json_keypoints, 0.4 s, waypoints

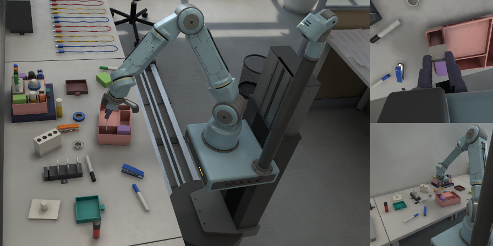R 535 -103 160, 26 -6 -96, -19 -98 1, 21. Base. Camera 774 1123 1313, -32 -67 -67, -94 28 16
{"arm": {"points": [504.7, -96.0, 275.8, 539.4, -83.1, 159.9, 531.5, -123.3, 160.2]}, "base": [0.0, 0.0, 0.000]}

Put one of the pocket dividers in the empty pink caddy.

{"arm": {"points": [505.1, -96.5, 257.3, 537.9, -92.2, 141.4, 533.8, -112.9, 141.4]}, "base": [0.1, -0.1, 0.000]}
